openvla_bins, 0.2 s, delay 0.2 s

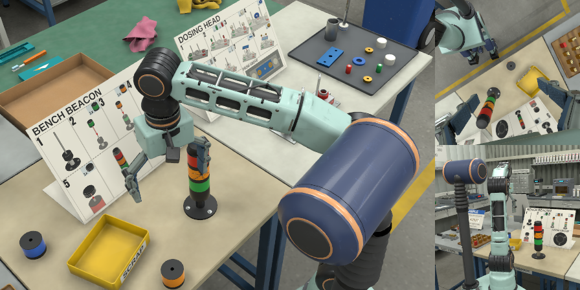R -97 80 1011, 0 71 71, -86 36 -36, 138. Base. Camera 1100, 0 -71 -71

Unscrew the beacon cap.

130 123 134 128 148 148 181 128 128 128
